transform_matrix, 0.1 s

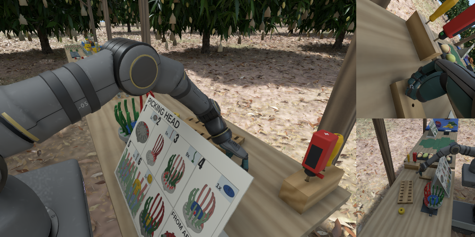R 602 53 39, -7 -4 -100, 53 -85 0, 8, tips 13 29 105, 20 49 105, 5 50 105. Base. Camera 210 -277 479, 43 78 -46, 87 -49 0
matrix: 0.847 0.527 -0.071 0.602 0.525 -0.850 -0.045 0.053 -0.084 0.001 -0.996 0.039; gripper: 0.008; thumb: 0.013 0.029 0.105; index: 0.020 0.049 0.105; middle: 0.005 0.050 0.105
base: 0.000 0.000 0.000

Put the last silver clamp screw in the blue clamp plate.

matrix: 0.847 0.526 -0.071 0.603 0.524 -0.850 -0.045 0.053 -0.084 0.001 -0.997 0.042; gripper: 0.000; thumb: 0.013 0.033 0.105; index: 0.020 0.044 0.105; middle: 0.005 0.045 0.105
